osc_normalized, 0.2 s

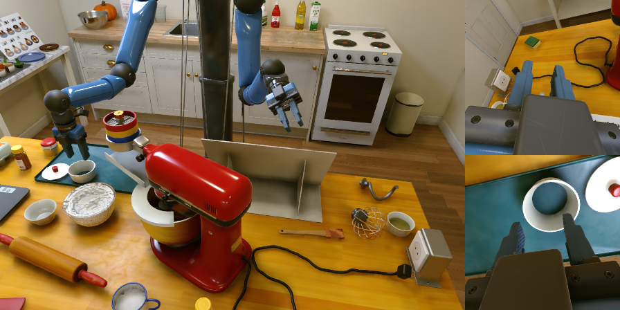R 619 -261 121, -5 0 -100, 14 -99 0, 53. L 533 493 361, 80 49 -34, 26 -80 -54, 27. Base. Camera 1335 587 837, -76 -26 -60, -33 94 1

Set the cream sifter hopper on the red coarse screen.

[-0.065, -0.069, -0.171, 0.011, -0.053, 0.262, -0.13, 0.000, 0.000, 0.000, 0.000, 0.000, 0.000, 0.42, 0.000, 0.000, 0.000]
